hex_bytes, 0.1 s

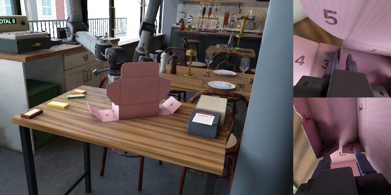R -125 406 1071, 0 100 -1, 37 -1 -93, 63. L 58 430 1126, 24 77 -60, -93 0 -37, 24. Camera 1305, 2 34 94, 100 -5 0

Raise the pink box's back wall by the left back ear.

7FE80080080080080054D8147B274F80177B800CFD
